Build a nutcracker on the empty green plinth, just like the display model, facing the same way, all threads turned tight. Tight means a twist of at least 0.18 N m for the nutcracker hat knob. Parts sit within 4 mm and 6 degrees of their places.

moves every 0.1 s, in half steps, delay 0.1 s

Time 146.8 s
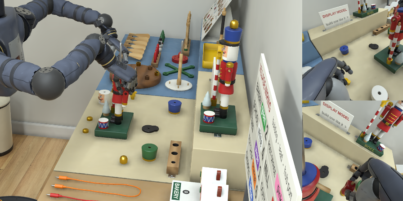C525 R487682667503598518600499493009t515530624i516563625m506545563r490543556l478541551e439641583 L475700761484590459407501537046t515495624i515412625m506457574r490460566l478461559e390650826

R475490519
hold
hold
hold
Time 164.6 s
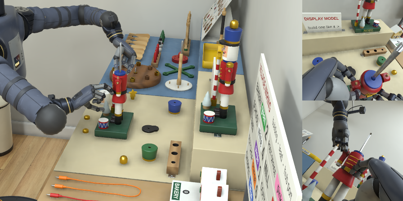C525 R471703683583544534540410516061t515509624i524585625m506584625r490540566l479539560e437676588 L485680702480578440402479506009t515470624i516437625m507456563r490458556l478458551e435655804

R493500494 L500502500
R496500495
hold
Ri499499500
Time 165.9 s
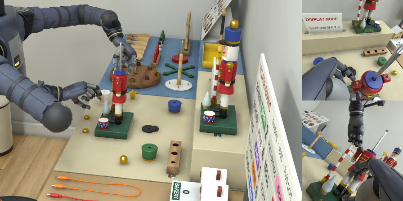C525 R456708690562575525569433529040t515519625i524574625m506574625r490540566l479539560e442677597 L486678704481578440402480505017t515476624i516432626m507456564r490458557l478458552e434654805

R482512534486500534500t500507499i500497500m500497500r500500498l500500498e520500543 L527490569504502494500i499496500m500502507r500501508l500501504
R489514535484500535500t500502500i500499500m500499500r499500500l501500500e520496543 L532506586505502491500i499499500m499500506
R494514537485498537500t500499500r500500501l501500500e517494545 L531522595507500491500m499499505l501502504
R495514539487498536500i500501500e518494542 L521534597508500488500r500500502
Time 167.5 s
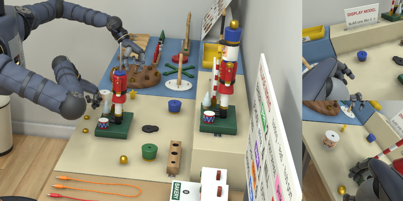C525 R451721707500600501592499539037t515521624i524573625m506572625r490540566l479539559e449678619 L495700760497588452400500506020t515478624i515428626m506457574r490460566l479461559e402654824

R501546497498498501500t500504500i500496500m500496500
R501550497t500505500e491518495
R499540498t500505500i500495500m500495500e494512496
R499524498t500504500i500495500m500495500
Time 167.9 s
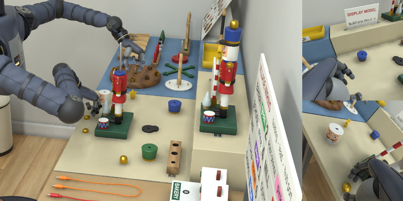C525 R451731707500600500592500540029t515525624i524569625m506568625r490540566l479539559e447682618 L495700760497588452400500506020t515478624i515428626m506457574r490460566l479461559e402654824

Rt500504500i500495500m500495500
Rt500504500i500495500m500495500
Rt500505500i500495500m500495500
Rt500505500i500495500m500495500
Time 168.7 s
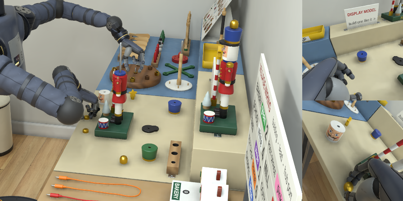C525 R451732707500600500592500540019t515527625i524561626m507560625r490540566l479539559e447682617 L495700760497588452400500506020t515478624i515428626m506457574r490460566l479461559e402654824

hold
Ri499495499m500496499r500500497l501500497
Ri499494499r500500497l501501498
Rr500500497l501501498
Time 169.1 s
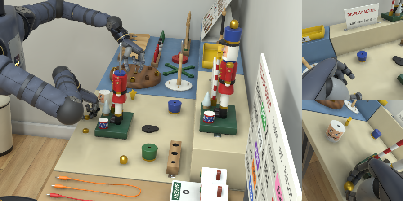C525 R451732707500600500592500540017t515529624i524561626m506560625r490540562l479539556e447682617 L495700760497588452400500506020t515478624i515428626m506457574r490460566l479461559e402654824

hold
Rr500501497l500500498
R500496500
R500486500
R500480500r499501499l500501499
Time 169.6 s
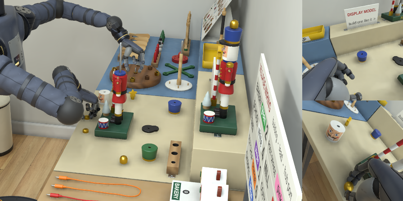C525 R451731707500600500592500540017t515529624i524561626m506560625r491541559l479540553e447682618 L495700760497588452400500506020t515478624i515428626m506457574r490460566l479461559e402654824

R500474500
R500458500500502500500
R499442498
R503422497500502500500e516458506
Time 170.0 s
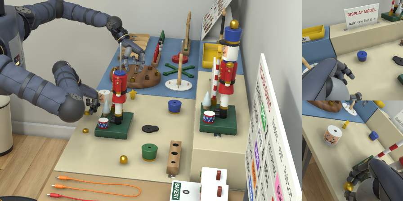C525 R451724707500600500592500539017t515529624i524561626m506560625r490541558l478541553e449678618 L495700760497588452400500506020t515478624i515428626m506457574r490460566l479461559e402654824

R504406494500504500500e520446507
R506400489
R509400485498504501500e518430497
R513402479498506501500e518396486
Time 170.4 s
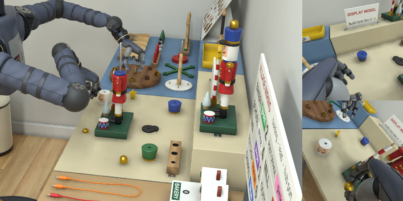C525 R452703705500600500593500537017t515529624i524561626m506560625r490541558l478541553e453665619 L495700760497588452400500506020t515478624i515428626m506457574r490460566l479461559e402654824

R516404471500506500500e508392477
R520408461500508500500e498420464
R527414452500508500500
R536426441500510500500 L499500498
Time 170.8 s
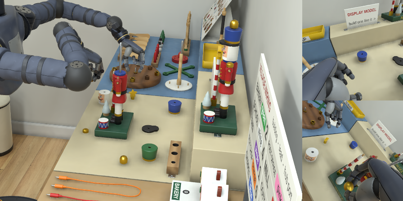C525 R456682698500600500595500532017t515529624i524561626m506560625r490541558l478541553e453647611 L495700760497588452400500506020t515478624i515428626m506457574r490460566l479461559e402653824

R542438435500512500500
R550444433500516500500
R558454437500520500500
R568476456498526501500
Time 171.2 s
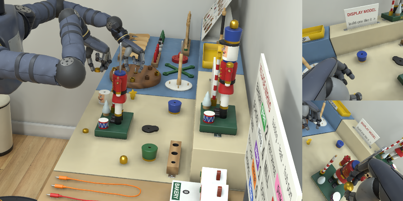C525 R466669684500600500598500522017t515529624i524561626m506560626r490541558l478541553e449642599 L495700760497588452400500506020t515478624i515428626m506457574r490460566l479461559e402653824

R578498478498530501500
R566514496500526500500
R545522503499520498500
R523514503
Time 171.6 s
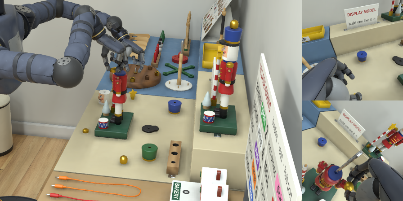C525 R481669679499600500600501502017t515529624i524561626m506560626r490541558l478541553e450643601 L495700760497588452400500506020t515478624i515428626m506457574r490460566l479461559e402653824

hold
Rt502509498m500495498r500501499
hold
R500502500
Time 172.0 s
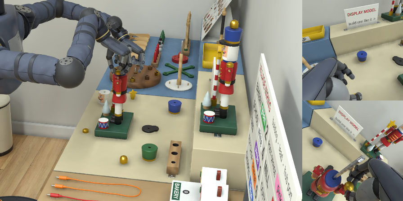C525 R483670680500600499600500500017t515528625i524561626m507560625r490542558l478541553e450643602 L495700760497588452400500506020t515478624i515428626m506457574r490460566l479461559e402653824

R499506498
R498512496501502497500
R498516496
R499516498e498504494
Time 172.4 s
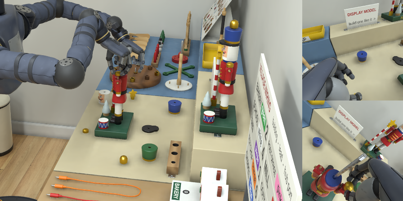C525 R483672679501600500600499499017t516528625i524561626m507560625r490542557l478541552e450644601 L495700760497588452400500506020t515478624i515428626m506457574r490460566l479461559e402653824

R500514500e498502496
R503512501e499502498
Re500502500
hold
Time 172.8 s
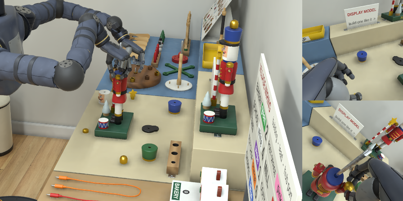C525 R483675679501600500600499499017t516528625i524561626m507560625r490542557l478541552e450645601 L495700760497588452400500506020t515478624i515428626m506457574r490460566l479461559e402654824

hold
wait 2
Lt500504501i500495501m500500505
Lt500514502i500484502m499495522
Lt500525501i504477501m499473543
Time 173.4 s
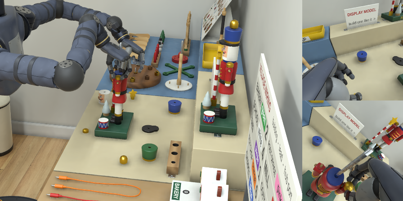C525 R483675679501600500600499499017t516528625i524561626m507560625r490542557l478541552e450645601 L495700760497588452400500506024t515480625i515425626m506457577r490460566l479461559e402654824

Lt500528498i506476498m499448544
Lt500520497i505483497m501448527
Lt500511497i505490497m501465508
Lm501482500
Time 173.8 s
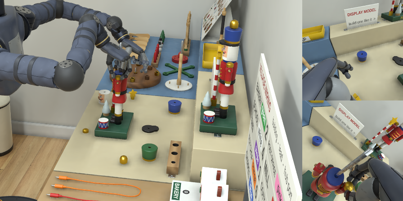C525 R483675679501600500600499499017t516528625i524561626m507560625r490542557l478541552e450645601 L495700760497588452400500506094t515510624i521397625m505405626r490460566l479461559e402654824

Rt500509498m499496498
Rt500507499i500496499m499497499 L497500497500498500500t500497501i501507501m500504499
R500500500500498500500t500502500i500499500m500499500 L483500479506486500500t500488502i500516502m500511500
R499500498500496500500t501499500i500501500m501501500 L466500460513474501500t500484501i500515501m500512500
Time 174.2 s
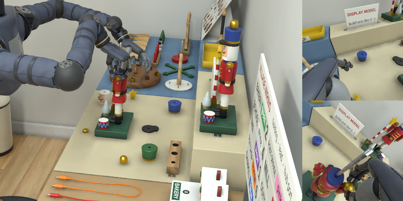C525 R483675679501600500600499499017t515528625i524561626m506559625r490542557l478541552e450645601 L495700759498588453400500504096t515511623i524399625m506398625r490460566l479461559e401654824

Rt501498500i499502500m501502500 L452498448516468502500i500512500m500512500
Rt500497500i499503500m500504500 L447500442516466502500t500491500i500510500m500512500
Rt500496500i500504500m500505500 L446500438516466502500t500488500i500511500m500512500
Rt500493500i500510500m500511500r500499504l500499502 L445502436517466504500t500486500i500512500m500512500
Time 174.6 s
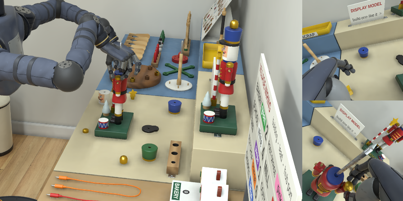C525 R483675679501600500600499501023t516525625i523564626m507563625r490542557l478541552e449645600 L484700748507593464402500480064t515494625i524416626m506414625r490460566l479461559e406655822

R503502488500502500500t500496500l501498503 L446504429516466506500i500505500m500511500
R505506470l500499505 L444506419516466506500t500492500i500505500m500505500e622526429
R509520444r500500502 L447508410515468509500t500498500m500504500
R513534423r500500502l500500504 L450510402515470509500t500501500i500501500m501500500e641522371
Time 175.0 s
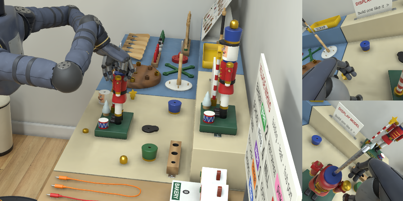C525 R484676675501600500600499500037t516521625i524573626m507572625r490541561l478539557e447647594 L472701732512597477410500455040t515481625i524426626m506425625r490460566l479461559e430662808

R519542412501502502500r500500502l500500502 L452512396513472510500t500497499i500503499m500504499r500500499e633494351
R525546409r500500502l501500501 L458512394513474510500t500498500i500501500m500501500r500501500e618446337
R537548413r500500502l501500501 L463514396512478508500t500496500i500502500m500502500r500500499e594422337
R548548419 L465514397510478509500t500500501i500499500m500499500r500500501e565430336
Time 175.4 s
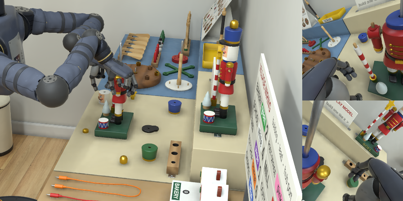C525 R489686656500600500600500499038t516521625i524573626m507573625r490541564l479539559e436653579 L463704710510599488422500438036t515479624i524428625m506428625r490460566l479461559e455653774

R551550424 L468520398508478510500e540460342
R549550430r500499501 L471528399508478510500t500501500m500499500e521484354
R536544441500500500500 L475544409506478510500e504488366
R522536458 L478556422506478508500
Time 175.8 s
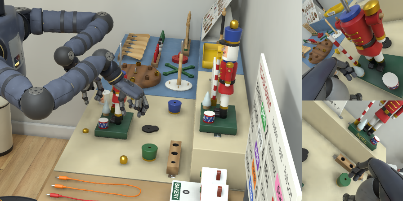C525 R500696639500600500600500499038t516521625i524573626m507573625r490540566l479539560e429657572 L456709688505600496433500426037t515479625i524427625m506427625r490460566l479461559e461647741

R510518478 L485556450505482507500e493552436
L493552477503488507500e493562473
L498530494
L500508500500498500500
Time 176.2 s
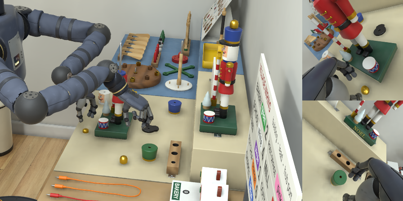C525 R502700635500600500600500499038t516521625i524573626m507573625r490540566l479539560e428658571 L453721679500600500443500418037t515479625i524427625m506427625r490460566l479461559e459657732

hold
hold
L500518500498500501500e498516501
L500534500e496538506
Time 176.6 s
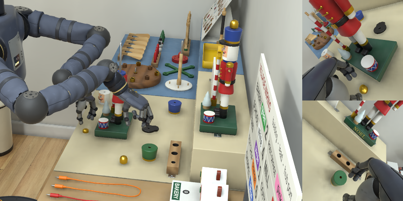C525 R502700635500600500600500499038t516521625i524573626m507573625r490540566l479539560e428658571 L453722679500600500443500418037t515479625i524427625m506427625r490460566l479461559e459658732

L498536501e495538504
L500532500t500495500i500503500m500504500e494532502
L500530500t500494500i500504500e494530502
L498526501i500504500m500505500e494526502
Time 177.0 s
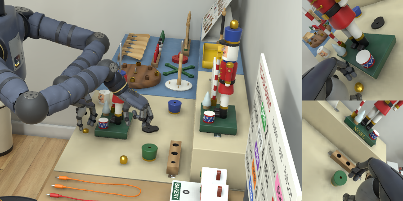C525 R502700635500600500600500499038t516521625i524573626m507573625r490540566l479539560e428658571 L453730679500600500443500418033t515477625i524429625m506429625r490460566l479461559e458666732

L500516500t500495500i500504500m500505500
Lt500495500i500504500m500505500
Li500504500m500505500
Lt500494500i500504500m500505500
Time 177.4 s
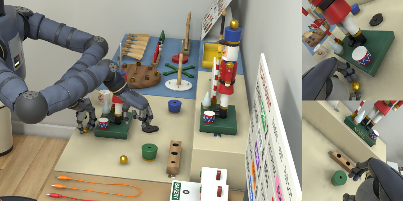C525 R501700635500600500600500499038t516521625i524573626m507573625r490540566l479539560e428658571 L453732678500600499443499418023t515473625i524434625m506435625r490460566l479461559e458668732

Lt500494499i500504500m500505500
Lt501493499i500504500m500505500
Lt501497499i500505500m500499500
Lt501494499i500501500m500501499r500500499
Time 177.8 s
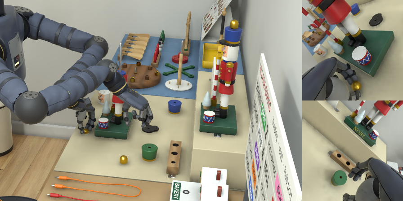C525 R501700635500600500600500499038t516521625i524573626m507573625r490540566l479539560e428658571 L453732678500600499443499418018t514472625i524438626m506439626r490460566l479461559e458668732

Lt501489497i499502499m500503498r500500497l500500498
hold
Li499503499m500504499r500500497l501500497
Lr500500497
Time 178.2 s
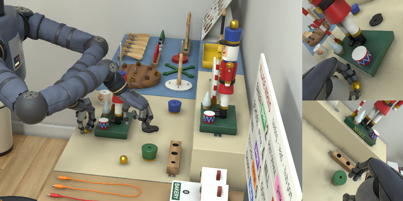C525 R502700635500600500600500499038t516521625i524573626m507573625r490540566l479539560e428658571 L453732678500600499443499418017t514470625i523438625m506439625r490460564l479461558e458668732

Lr500500497l501499498
Lr500500497l500500498
L499502503
L499496503r500499497l500500498
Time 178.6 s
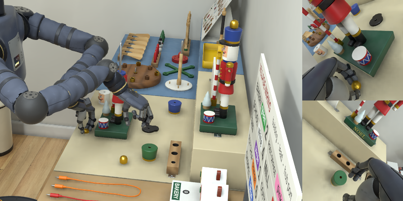C525 R502700635500600500600500499038t516521625i524573626m507573625r490540566l479539560e428658571 L453732678500600499443499418017t515470625i523437625m506439625r490460560l479461555e458668732

L501486502e504484498
R500500500 L501476502e506474498
L498470501500502500500r500499499l500499499e506470500
L500452500500506500500e508456503
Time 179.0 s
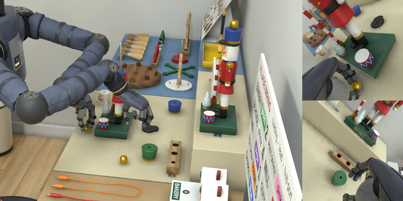C525 R502700635500600500600500499038t516521625i524573626m507573625r490540566l479539560e428658571 L453727679500600499443500418017t515470624i523437626m506439626r490459558l479460553e459663732

L501428502500508500500e510432502
Re500502500 L502408506500512500500e508412508
L503396507500516500500e503388512
L507392512500520500500e492364516
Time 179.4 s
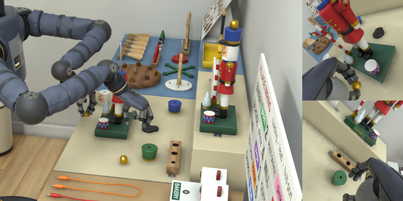C525 R502700635500600500600500499038t516521625i524573626m507573625r490540566l479539560e428658571 L453708680500600499436499424017t515470624i523437626m506439626r490458558l478459553e460644734

L508394518501524502500e477352529
L512398528501528502500e466358547
L517406534500534500500e457374564
L526418541500536500500e462416581
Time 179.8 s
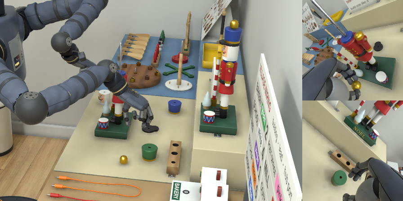C525 R502700635500600500600500499038t516521625i524573626m507573625r490540566l479539560e428658571 L456686685500600499420500439017t515470624i523437626m506439626r490458558l478459553e453613744

L537428547500536500500e471458597
L559438547500534500500e477486601
L577446544500532500500e479500594
L590456538502528499500t500492498m500505498r499499499e483510579
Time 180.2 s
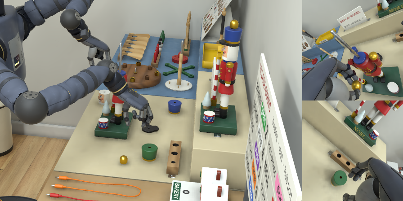C525 R502700635500600500600500499038t516521625i524573626m507573625r490540566l479539560e428658571 L468672695500600499407499462017t515470624i523437626m506439626r490458558l478459553e448608765

L592472533502526499500
L571496524500530500500e498538553
L546514517500532500500
L523516508499522498500
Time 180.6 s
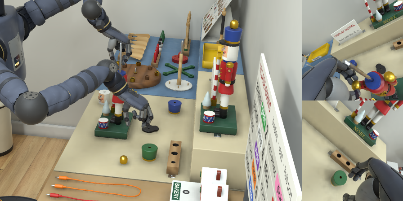C525 R502700635500600500600500499038t516521625i524573626m507573625r490540566l479539560e428659571 L484669701499600500401499484017t515470624i523437626m506439625r490458557l478459552e446615777

hold
hold
hold
L501508502
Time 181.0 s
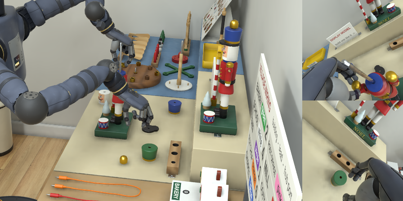C525 R502700635500600500600500499038t516521625i524573626m507573625r490540566l479539560e428659571 L485670701500600499401500487017t515470624i523437626m506439625r490458557l478459552e446616778

L499516503
L499520503
L498518501
L498512501
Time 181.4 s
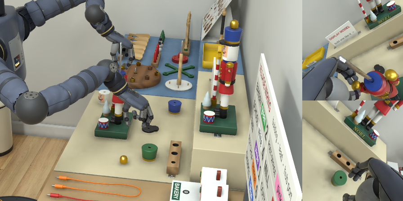C525 R502700635500600500600500499038t516521625i524573626m507573625r490540566l479539560e428659571 L485674701500600499401500487017t515470624i523437626m506439625r490458557l478459552e447618778

hold
L500500500
hold
Lt500494499m500504499
L500500500500498500500t500498500i500501500m500501500
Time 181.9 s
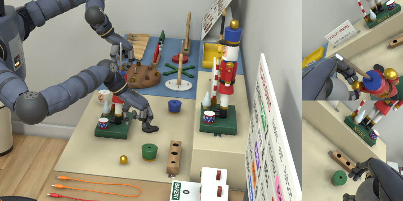C525 R502700635500600500600500499038t516521625i524573626m507573625r490540566l479539560e428659571 L485675701500600499401500487017t515470624i523437626m506439625r490458557l478459552e447618778

Lt500501500i500499500m500499500
Lt500502500i500497500m500498500
Lt500503500i500496500m500496500
Lt500504500i500495500m500495500
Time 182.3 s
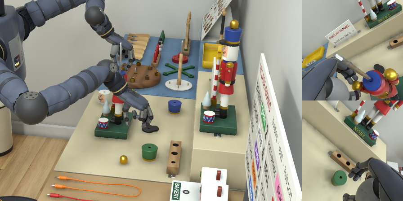C525 R502700635500600500600500499038t516521625i524573626m507573625r490540566l479539560e428659571 L485675701500600499401500486021t514472625i524435626m507437626r490458557l478459552e447618778

L501498502t500507500i500492500m500490500r500501504l500501502
L501494513500504500500i500494500l501502503
L501490528500510500500l501501505
L506492545497522499500t501501500r500500502
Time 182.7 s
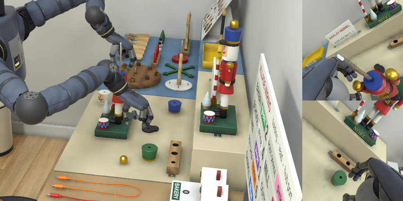C525 R502700635500600500600500499038t516521625i524573626m507573625r490540566l479539560e428659571 L485674703500600499401500489036t514479625i524428626m507428626r490459561l479461555e445618782

L513496557496530500500r500500502l500500503
L516502558494534500500r500500502e455532580
L518506553494536500500t500494500i500505500m500505500r500501504l500500502e454530571
L518508549494536502500i500506500m500506500
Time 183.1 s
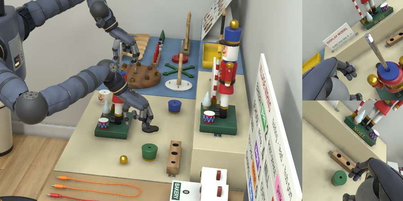C525 R502700635500600500600500499038t516521625i524573626m507573625r490540566l479539560e428658571 L488674715499600496401500511037t515479625i524427626m507427626r490459563l478461558e436625799

L518510549494536502500t500497499i500502499m500502499
L518514553494534500500t500492498i500504499m500504498r500500499l501500499
L517520556494534500500t500499500i500501500m500502500r501500500l501500500
L516524558496536502500
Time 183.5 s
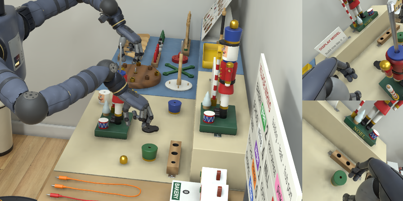C525 R502700635500600500600500499038t516521625i524573626m507573625r490540566l479539560e428658571 L492676726497600492407500537024t515471624i524433625m507433624r490460565l479461559e427633809

L516532563496536502500r500500501
L514544570494534502500
L510556576497534503500
L506566576497532503500
